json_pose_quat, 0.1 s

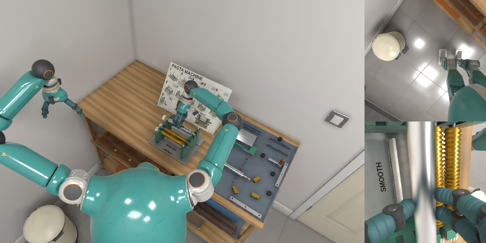R 488 -178 142, -31 22 -93, -75 55 38, 18, tips 0 -18 144, 12 17 146, -12 16 146. L 331 330 408, 0 0 -100, 0 -100 0, 126, tips 0 75 145, 12 -74 147, -12 -74 147. Base. Camera -384 -96 1249, 63 -7 -78, -4 -100 6
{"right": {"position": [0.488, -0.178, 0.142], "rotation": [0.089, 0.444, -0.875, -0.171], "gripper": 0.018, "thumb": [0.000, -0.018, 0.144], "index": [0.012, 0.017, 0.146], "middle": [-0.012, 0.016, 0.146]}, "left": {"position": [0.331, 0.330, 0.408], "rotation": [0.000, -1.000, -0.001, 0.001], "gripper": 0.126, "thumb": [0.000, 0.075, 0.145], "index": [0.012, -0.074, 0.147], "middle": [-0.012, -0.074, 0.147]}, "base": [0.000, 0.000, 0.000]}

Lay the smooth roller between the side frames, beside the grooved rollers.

{"right": {"position": [0.488, -0.178, 0.138], "gripper": 0.003, "thumb": [0.000, 0.011, 0.128], "index": [0.012, -0.007, 0.135], "middle": [-0.012, -0.008, 0.134]}}
